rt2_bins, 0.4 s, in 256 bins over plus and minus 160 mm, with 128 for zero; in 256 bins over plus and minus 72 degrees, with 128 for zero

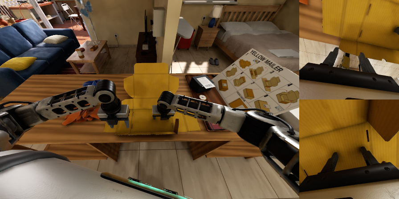R 427 24 819, 16 4 -99, 26 -97 0, 70. L 285 205 911, -7 -2 -100, 25 -97 0, 62. Base. Head 14 50. Camera 115 19 1347, 63 15 -76, 24 -97 0

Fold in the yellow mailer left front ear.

0 128 128 120 128 128 128 92 83 152 88 126 136 128 110 128 128 128 128 128
